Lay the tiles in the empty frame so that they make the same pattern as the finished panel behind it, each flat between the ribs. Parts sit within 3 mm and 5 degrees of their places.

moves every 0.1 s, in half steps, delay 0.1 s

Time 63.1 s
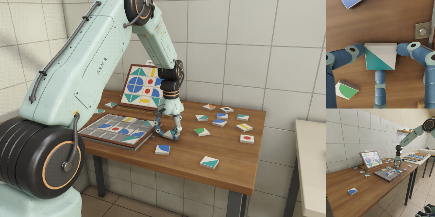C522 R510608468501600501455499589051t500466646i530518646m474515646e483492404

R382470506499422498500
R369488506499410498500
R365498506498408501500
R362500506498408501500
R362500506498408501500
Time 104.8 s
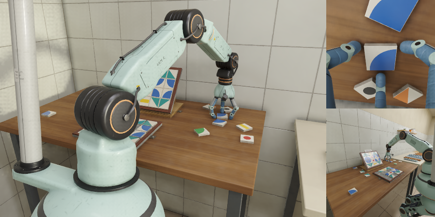C522 R571612516500600501425499566067t500458646i536520646m464521647e521510456

hold
Rt500506500i489494500m505497500
Rt500503499i498498499m502499499
Rt500506498i494496498m506496498
Rt500507498i493496498m507496498
hold
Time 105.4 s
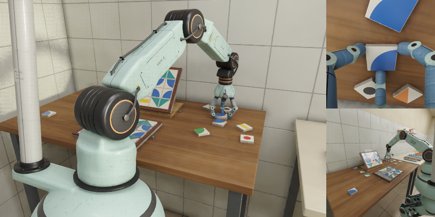C522 R571611516500600501425499566052t500467647i532519647m472516647e521510456

hold
R498490501
R492470499502498499500
R459452486502486499500
R423450468500474500500
R396466455500468500500
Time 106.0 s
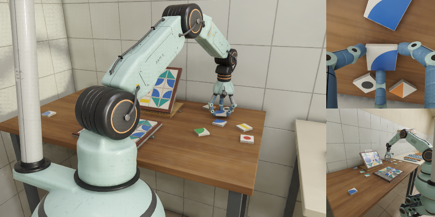C522 R568606515500600502422499562051t500468647i531519647m472516647e518503454

R385488454500464500500
R378498451497460500500
R380500453497460500500
R376500455498460501500
R376500461498460501500
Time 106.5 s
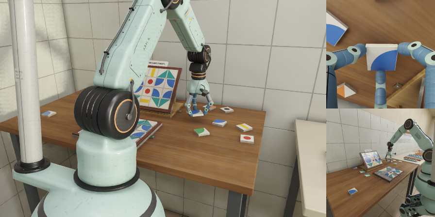C522 R537602502501600502405500532051t500468647i531519647m473516647e501483444

R373500468498460501500
R372500473498462501500
R374500482498462501500
R374500489498462501500
R369500496498460501500
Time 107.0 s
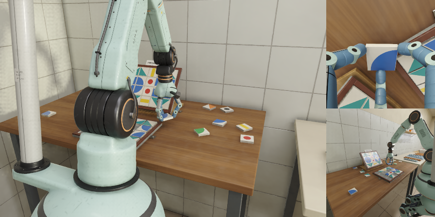C522 R503602494501600501400501496051t500468647i531519647m473516647e486474437

R368500501498460501500
R370500507498462501500
R373500510500462503500
R373500510500462503500
R384500509498466501500i493494498
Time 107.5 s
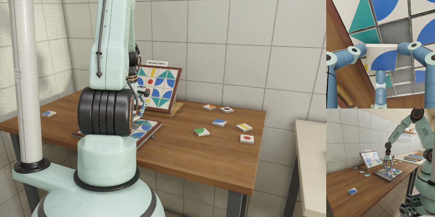C522 R467602494501600501409501459051t500468647i531519647m473516647e474473437

R419502508498476501500
R450502507500484503500
R475500504
R491500502501498502500
hold
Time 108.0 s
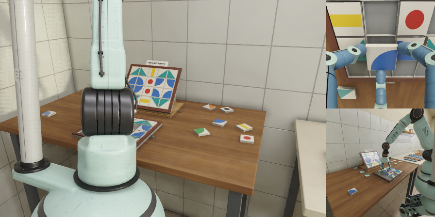C522 R447602495500600500419500441051t500467647i532518647m473516647e467474440

R498500501
hold
hold
R504506499500498500500
R507512500
R506516501
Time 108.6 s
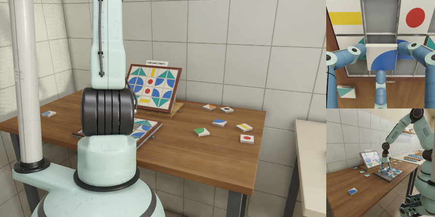C522 R447602495500600500419500441051t500467647i532518647m473516647e467475440

R503518500
R500514500
R500508500
hold
hold
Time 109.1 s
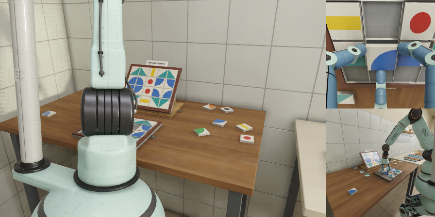C522 R448606495500600500420500440051t500467647i532518647m473516647e466476443

R500500500
hold
Rt500504499i495497499m505498498
Rt500501500i498499500m502499500
Rt500499500i501501500m499500500
Rt500497500i503502500m497501500
Rt500495500i505502500m496503500
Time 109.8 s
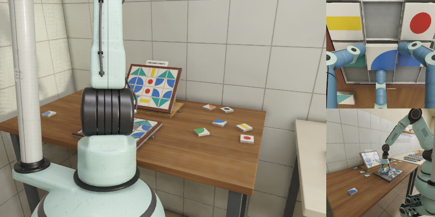C522 R448606495500600500420500441054t500466647i533519647m472517647e466476443

Rt500492500i507504500m492505500
Rt500494500i506503500m494503500
Rt500497500i505503500
hold
hold
hold
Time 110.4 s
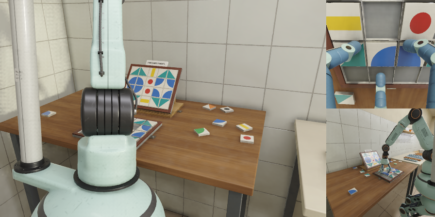C522 R448606495500600500420500441070t500458647i540523647m464520647e466476443

R507486500500502500500i499500500
R523474500500510500500
R561478502500526500500i496498500
R600486503500544500500i496497500
R621494504498552501500
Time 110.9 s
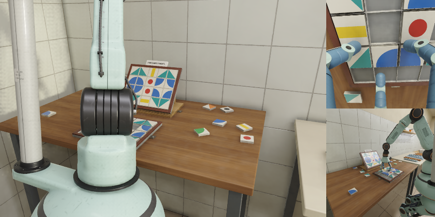C522 R454603496500600500414500449070t500458647i539523647m464520647e470474440

R628498504499556498500
R628500504499558498500
R627500502499556498500
R628500504500556497500
R626500505500556497500
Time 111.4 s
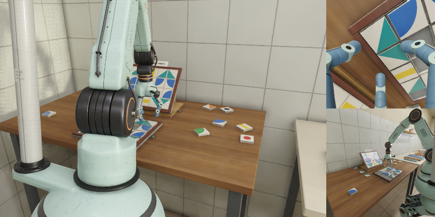C522 R489602496499600499400499499067t500458647i536521647m464520647e482474438

R628500504499556498500
R628500504499556498500
R630500503500558497500
R630500503500558497500
R628500504502556499500
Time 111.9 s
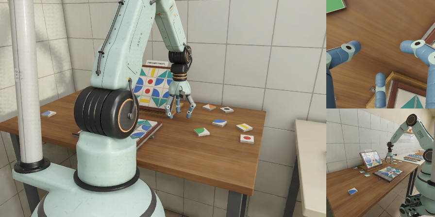C522 R524602497499600500414500550067t500458647i536521647m464520647e495479441

R624502505502554499500
R620508503499552498500
R610512503499550498500
R577518502500534497500
R541520502500518497500
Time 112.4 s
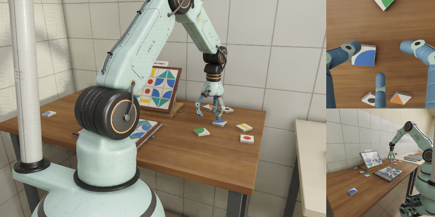C522 R557603498499600500450500587067t500458647i536521647m464520647e511489445

R517514502
R503506500500502500500
R500500500
hold
hold
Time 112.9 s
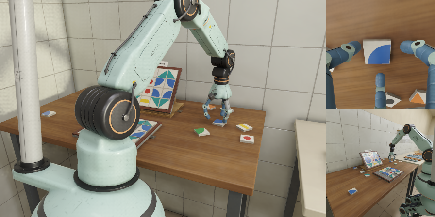C522 R563606498500600500457500591067t500458647i536521647m464520647e515493446

R504508499502500499500
R509518498503500498500
R509526498
R504526499
R500520500
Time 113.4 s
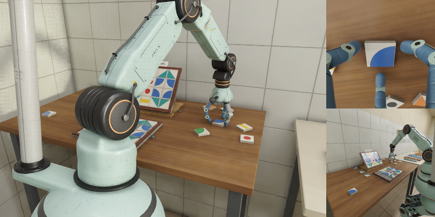C522 R565610498501600501457499591067t500458647i536521647m464520647e516494447

R498512501
R500508500t500501499
R500508500
hold
Ri499501501
Rt500505501i495498501m506497500
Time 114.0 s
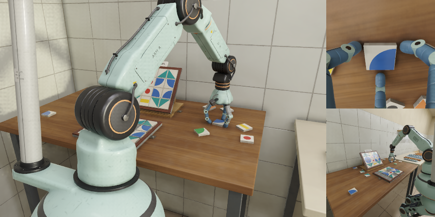C522 R565611498500600501457499590066t500459646i536520646m464520647e517496448

R500508500502500499500t500511501i490495501m511494500
R500510500503500500500t500512500i490495500m511494500
Rt500512500i489494500m505497500
Rt500503499i498499499
Rt500505498i494496498m506497498
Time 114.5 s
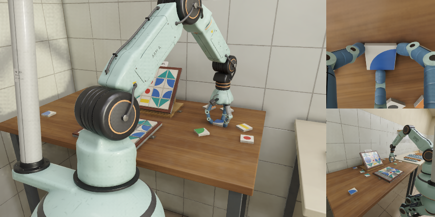C522 R565611498500600502458499591052t500465648i530518648m473516647e517495447

Rt500507497i493495497m508496497
Ri493496498
Rm506497498
Rt500507499
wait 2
R500492503
R493474500
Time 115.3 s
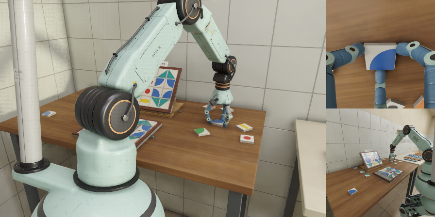C522 R565611498500600502458499591050t500465647i530517646m474515646e517495447

R464454495503498500500
R426448488500496500500
R396464485500494500500i493495498
R385486484500492500500
R382498483498492501500
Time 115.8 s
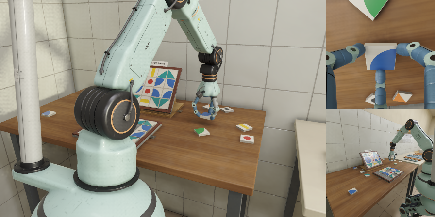C522 R547602496500600503454498589050t500465647i530517646m474515646e507485442

R380500483498492501500
R378500481498492501500
R380500480498492501500
R378500481498494501500
R380500483498494501500
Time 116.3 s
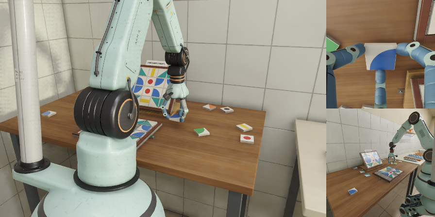C522 R514602491501600502448499585050t500465647i530517646m474515646e491475436

R380500483498492501500
R378500481497492502500
R384500482498492501500
R395502486500494503500
R422502489500496503500
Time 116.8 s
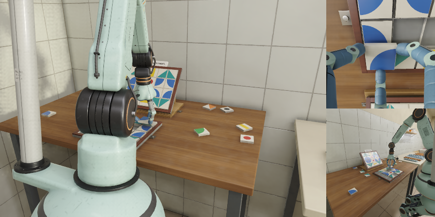C522 R482602486501600501442500582050t500465647i530517646m474515646e480470432

R455502494
R479500498498498501500
R493500500
hold
R498500501
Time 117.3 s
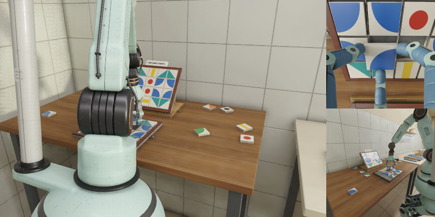C522 R473602484501600500441501581050t500465647i530517646m474515646e476470431

hold
R500500500
hold
R497506502
R495512504
R495516504
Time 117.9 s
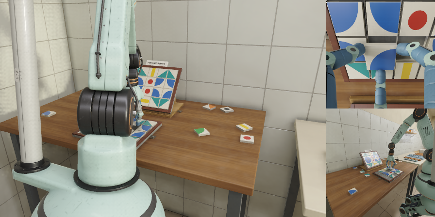C522 R472603485500600500441500581050t500465647i530517646m474515646e476470432

R497516500
R499512498
R500508500
hold
hold
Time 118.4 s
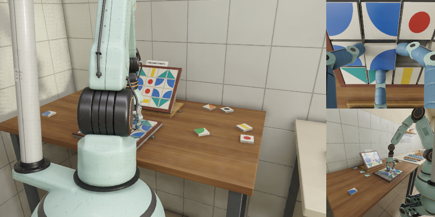C522 R472606485500600500441500581050t500465647i530517646m474515646e476472435

R500500500
hold
Rt500505499i494496499m504497499
Rt500502500i498499500m501499500
Rt500499500i501501500m499501500
Rt500497500i503501500m497502500
Rt500495500i504502500m496502500
Rt500494500i505503500m492505500
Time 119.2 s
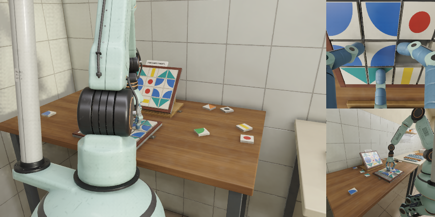C522 R472606485500600500441500581055t500463647i532519647m472516647e476472435

Rt500496500i503502500
hold
hold
hold
R495486504
R485474514500502500500
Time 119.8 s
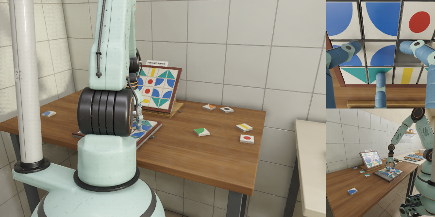C522 R472606485500600500441500581067t500458647i535521647m465521647e476472435

R458478541
R430488567500502500500
R417496580498504501500
R412498583
R412500586501502502500
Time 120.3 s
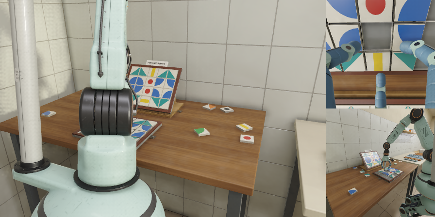C522 R458602498501600499443501582067t500458647i535521647m464521647e471475441

R410500587503504500500
R412500586501504502500
R412502583
R416508581501502502500
R424512575503504500500
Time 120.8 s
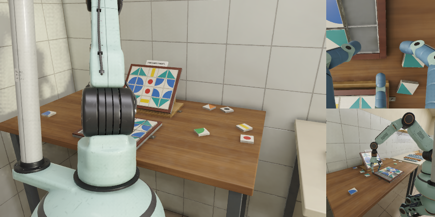C522 R434602521500600499445501583067t500458647i535521647m464521647e459488456

R447518552
R470520530
R487514512501500502500
hold
hold
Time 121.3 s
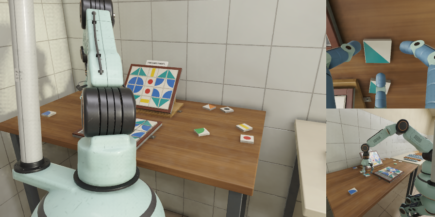C522 R421606534500600499446501584067t500458647i535521647m464521647e451500464

hold
hold
R507508500503500500500
R510518497
R509524498503500500500
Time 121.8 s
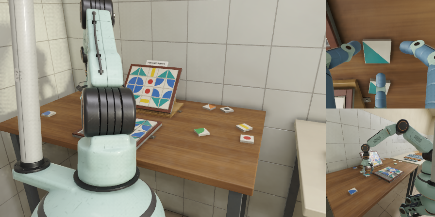C522 R421607534500600501446500584067t500458647i535521647m464521647e451499464

R504528499
R500520500
R500512500
R500510500
Rt500501500
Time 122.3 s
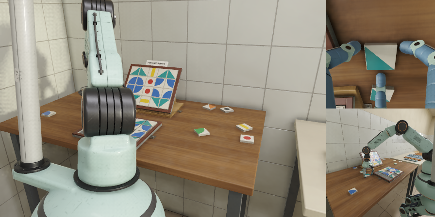C522 R423611533500600502446499584067t500458647i536521647m464521647e451501465

hold
hold
Rt500512500i490494500m510494500
hold
Rt500512500i489494500m511493500
Rt500501500i500499500m505497500
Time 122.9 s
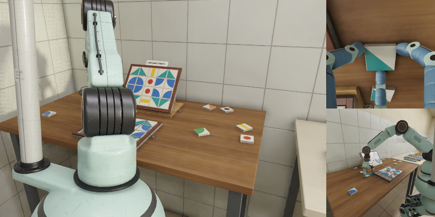C522 R423611533500600501446499584053t500464647i530518647m472516647e451501465

Rt500504498i496497498m503498498
Rt500507498i492495497m506497497
Ri492496498
hold
hold
R498490501
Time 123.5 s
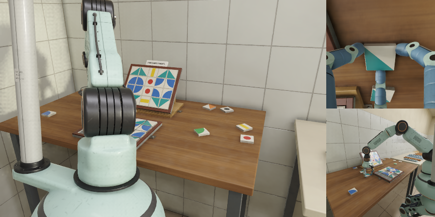C522 R423611533500600501446499584051t500464647i529517646m473515646e451501466

R499470496
R502454459i493495498
R505450416500498500500
R506468388500496500500m506496498
R506488378500496500500
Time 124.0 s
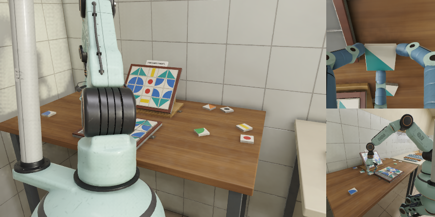C522 R423602521500600502446498584051t500465647i529518647m473516646e453491458

R507496370497494500500
R508500374
R506502375497496500500
R506500385497496500500
R505500416
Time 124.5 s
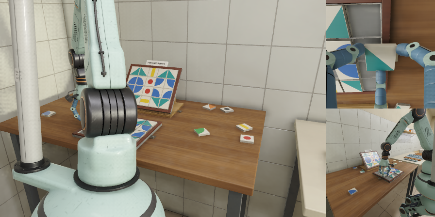C522 R425602487500600502442498581051t500465647i529518647m473516646e458475439

R503502450497498500500
R502502479
R500502490
R499500496497500500500
Ri494494498m506497498
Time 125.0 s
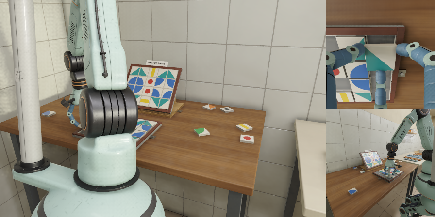C522 R426602477500600501441500581051t500465647i529517647m473516646e460471433

hold
hold
R500512500
R498524501
R498522501
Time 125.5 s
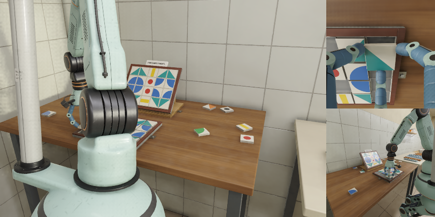C522 R426604477500600500441500581051t500465647i530517647m474516646e459472434

R500514500
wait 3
Rt500503499i497497499m502498499
Rt500499500i499500500m501500500
Rt500498500i502501500m498501500
Rt500496500i504502500m496502500
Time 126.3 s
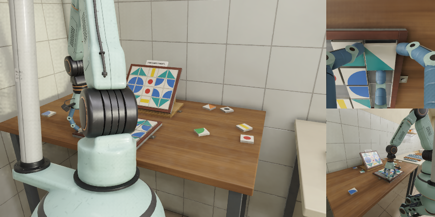C522 R425606477500600500441500581053t500464647i530517647m473516646e458473436

Rt500494500i506503500m491505500
Rt500496500m493504500
Ri502502500
hold
Rm499500500
hold
